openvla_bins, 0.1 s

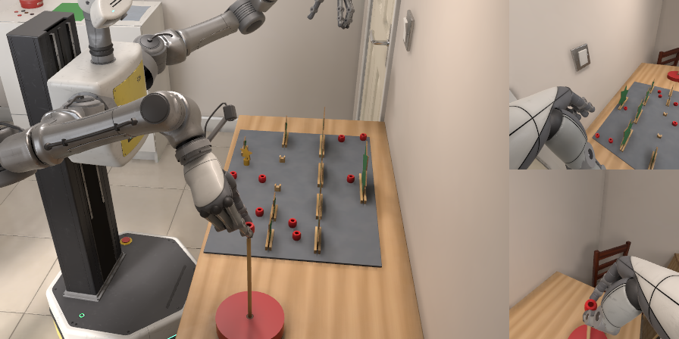R -15 100 980, 51 70 50, 6 55 -83, 7, tips 16 35 134, 17 67 135, 7 48 68, -11 47 60. L 217 -461 1679, -28 93 23, -74 -36 56, 104, tips 9 10 133, 25 -112 135, 6 -113 135, -11 -113 131. Base. Camera 893, -1 -83 -55

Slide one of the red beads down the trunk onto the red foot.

129 129 129 128 128 128 0 128 128 128 128 128 128 128 128 128 128 128 128 128 128 128 128 128 128 255 128 128 128 128 128 128 128 128 128 128 128 128 128 128 128
